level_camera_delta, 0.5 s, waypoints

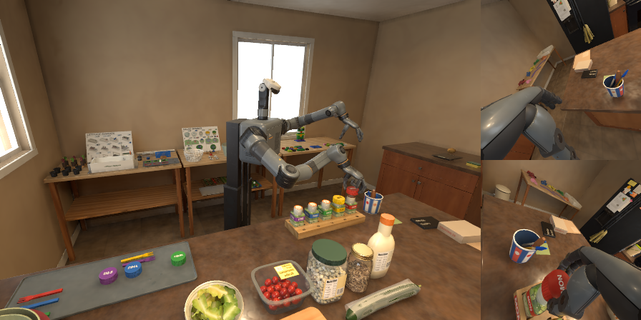R 607 534 1123, 1 100 0, 87 0 -50, 50, tips 17 13 123, 27 79 124, 6 79 125, -14 43 56. L 728 343 1492, 0 100 -1, -87 1 50, 96, tips 17 13 122, 29 -106 123, 6 -107 125, -18 -107 121. Base. Camera 701, 0 32 95, 100 -1 0

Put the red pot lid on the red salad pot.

R498528500500500500485t501517498i499491499m500492498r500500500 L500500500 B500500500
